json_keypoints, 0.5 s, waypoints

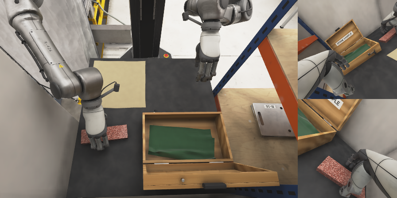R 766 -287 830, 5 -3 -100, 100 0 5, 71, tips 11 6 134, 25 93 136, 6 93 135, -11 93 132. L 600 101 953, 14 -2 -99, -98 11 -14, 59, tips 12 -13 134, 25 -89 135, 6 -89 135, -11 -89 131. Base. Camera 953 -162 1473, -44 9 -89, 14 99 3
{"right": {"points": [760.0, -283.0, 950.3, 720.1, -286.6, 828.4, 810.9, -286.9, 832.6], "thumb": [11.3, 6.1, 134.4], "index": [24.7, 93.3, 135.6], "middle": [6.4, 93.0, 135.5], "ring": [-11.1, 93.4, 131.5]}, "left": {"points": [583.3, 103.2, 1072.0, 561.1, 105.4, 947.6, 639.0, 96.4, 958.8], "thumb": [12.5, -13.3, 134.0], "index": [24.7, -88.8, 135.5], "middle": [6.3, -88.6, 135.3], "ring": [-11.1, -89.3, 131.4]}, "base": [0.0, 0.0, 0.000]}

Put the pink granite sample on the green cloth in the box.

{"right": {"points": [759.9, -282.5, 937.8, 724.6, -286.2, 816.1, 806.4, -286.5, 819.9], "thumb": [11.5, 14.4, 134.4], "index": [24.7, 87.9, 135.6], "middle": [6.3, 89.9, 135.5], "ring": [-11.2, 93.1, 131.5]}, "left": {"points": [583.5, 103.3, 1071.9, 561.2, 105.4, 947.5, 639.2, 96.5, 958.6], "thumb": [12.5, -13.7, 133.3], "index": [24.7, -89.3, 135.2], "middle": [6.3, -88.3, 135.3], "ring": [-11.0, -88.8, 131.4]}}
